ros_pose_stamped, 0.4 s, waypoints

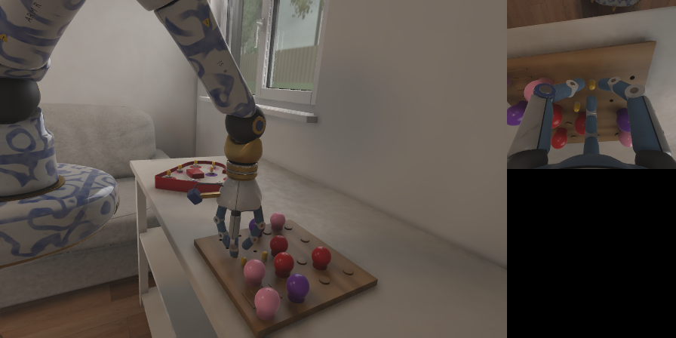R 459 -125 43, 0 0 -100, 45 89 0, 25, tips 0 -21 146, 17 10 146, -19 10 146. Camera 287 -603 352, 36 89 -27, 93 -36 8
pose: {position: {x: 0.4592, y: -0.1245, z: 0.0430}, orientation: {x: -0.232, y: -0.973, z: -0.001, w: 0.001}}
gripper: {position: 0.0255}
thumb: {thumb_x: 0.0000, thumb_y: -0.0207, thumb_z: 0.1462}
index: {index_x: 0.0172, index_y: 0.0104, index_z: 0.1463}
middle: {middle_x: -0.0187, middle_y: 0.0103, middle_z: 0.1461}

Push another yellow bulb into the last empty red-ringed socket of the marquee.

pose: {position: {x: 0.4599, y: -0.1243, z: 0.0322}, orientation: {x: -0.231, y: -0.973, z: -0.001, w: 0.000}}
gripper: {position: 0.0129}
thumb: {thumb_x: 0.0000, thumb_y: -0.0143, thumb_z: 0.1462}
index: {index_x: 0.0111, index_y: 0.0065, index_z: 0.1464}
middle: {middle_x: -0.0126, middle_y: 0.0072, middle_z: 0.1462}
